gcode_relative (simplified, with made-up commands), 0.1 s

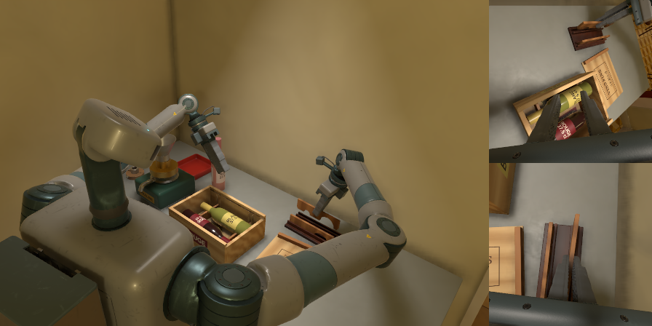R 781 -180 86, 9 32 -94, 96 -27 0, 7. L 671 159 212, -5 -59 -81, -36 -74 56, 38. Base. Camera -282 -459 894, 76 42 -50, 50 -87 3

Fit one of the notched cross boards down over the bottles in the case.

T1 G91 G1 X-6.9 Y14.5 Z18.4 A-0.2 B0.1 C-4.3 S0.0
T2 G91 G1 X3.7 Y2.8 Z-0.7 A-0.2 B-2.1 C-3.1 S38.1
